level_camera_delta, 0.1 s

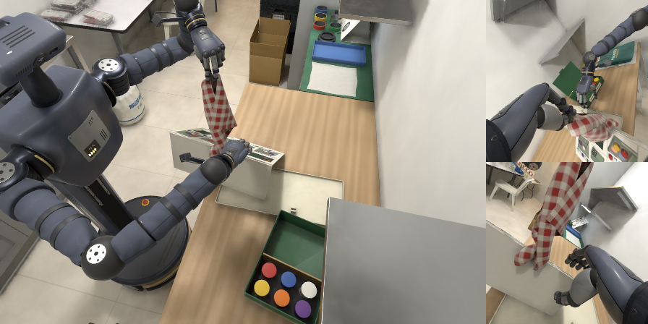R -29 746 558, 12 95 30, 36 -32 87, 62, tips 15 8 124, 21 85 125, 4 85 125, -12 86 122, -28 88 109. L -99 532 715, 14 97 -22, -51 26 82, 0, tips 12 -39 125, 26 -46 124, 7 -52 126, -10 -43 56, -22 -42 51. Base. Camera 1002, 0 81 59, 100 0 0

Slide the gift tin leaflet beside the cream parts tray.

R507514524500500500500t500500500i500499500m500500500r500500500 L500500500500500500501t506467485i493512495m498516491r500500500l500500500 B500500500
